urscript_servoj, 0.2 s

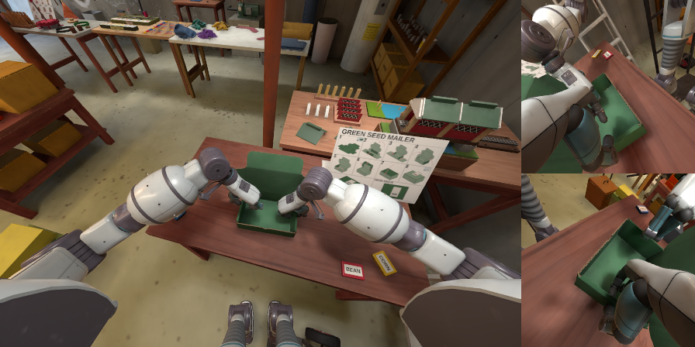R joints 30 45 -49 122 49 -80 -29, 418 -147 30, 2 -36 -93, 11 93 -36, 6, tips 26 40 131, 28 76 134, 9 56 80. L joints 36 40 -48 121 65 -81 -45, 433 64 97, 9 13 -99, 21 97 14, 16, tips 24 -33 133, 26 -83 135, 8 -54 92. Torso joints 554. Base. Head 0 54. Camera 121 1 744, 59 0 -81, 0 -100 0
servoj([0.5174, 0.7876, -0.8580, 2.1282, 0.8488, -1.4031, -0.5009]) # right
rq_move(243) # right
set_thumb([0.026, 0.040, 0.131]) # right
set_index([0.028, 0.076, 0.134]) # right
set_middle([0.009, 0.056, 0.080]) # right
servoj([0.6319, 0.6933, -0.8439, 2.1203, 1.1266, -1.4158, -0.7798]) # left
rq_move(222) # left
set_thumb([0.024, -0.033, 0.133]) # left
set_index([0.026, -0.083, 0.135]) # left
set_middle([0.008, -0.054, 0.092]) # left
set_torso([0.554])
set_base([0.000, 0.000, 0.0000])
set_head([0.0005, 0.9417])

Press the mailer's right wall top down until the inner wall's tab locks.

servoj([0.5207, 0.7852, -0.8605, 2.1239, 0.8486, -1.4078, -0.5033]) # right
rq_move(255) # right
set_thumb([0.027, 0.058, 0.123]) # right
set_index([0.030, 0.062, 0.127]) # right
set_middle([0.009, 0.055, 0.080]) # right
servoj([0.5655, 0.6780, -0.8448, 2.2207, 0.9942, -1.3209, -0.7663]) # left
set_index([0.026, -0.083, 0.134]) # left
set_torso([0.553])
set_base([0.000, 0.000, 0.0003])
